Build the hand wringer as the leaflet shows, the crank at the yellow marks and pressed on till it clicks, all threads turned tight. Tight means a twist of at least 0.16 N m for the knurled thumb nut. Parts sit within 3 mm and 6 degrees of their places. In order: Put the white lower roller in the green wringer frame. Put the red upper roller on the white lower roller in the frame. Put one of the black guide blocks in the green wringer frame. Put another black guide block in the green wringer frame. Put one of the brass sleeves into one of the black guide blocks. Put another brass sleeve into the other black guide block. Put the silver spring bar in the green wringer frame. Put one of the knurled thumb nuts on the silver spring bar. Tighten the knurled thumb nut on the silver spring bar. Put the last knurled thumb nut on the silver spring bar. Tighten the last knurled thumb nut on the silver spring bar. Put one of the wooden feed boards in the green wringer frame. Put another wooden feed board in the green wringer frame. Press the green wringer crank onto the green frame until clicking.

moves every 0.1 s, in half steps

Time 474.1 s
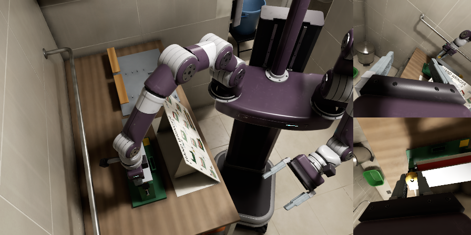C553 R458741365500600500471500596029e495639403 L562707337416532456447466578094e620627392

R502498501500524500500
R502498501499566502504
R502498501499596502500
R502498501499606502500
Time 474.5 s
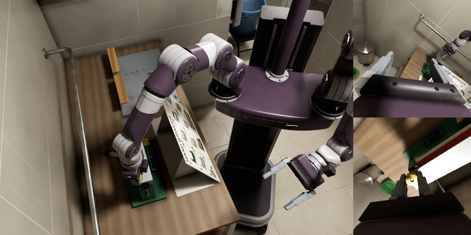C553 R458741365500600500521500598029e494639403 L562707337416531456447466578094e620627392

R502498501499606502500
R502498501499608504500
R502498501501606504500
R502498501501606502500
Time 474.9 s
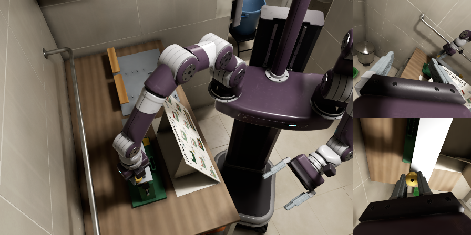C553 R458741365500600500584500555029e494639403 L562707337416531456447466578094e620627392

R502498501499608502500
R502498501499608502500
R502498501499608502500
R502498501499606504500
